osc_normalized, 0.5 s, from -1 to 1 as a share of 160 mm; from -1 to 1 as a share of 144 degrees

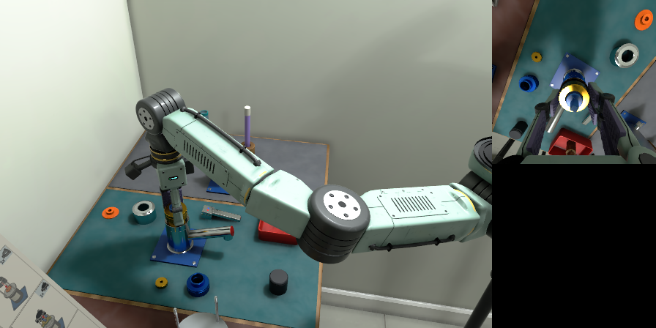R 826 173 942, 0 0 -100, 68 -74 0, 47. Camera 414 727 1583, 32 -73 -61, -92 -40 0

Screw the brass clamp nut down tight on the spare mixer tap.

[0.000, 0.000, 0.000, 0.001, -0.001, -0.211, 0.27]
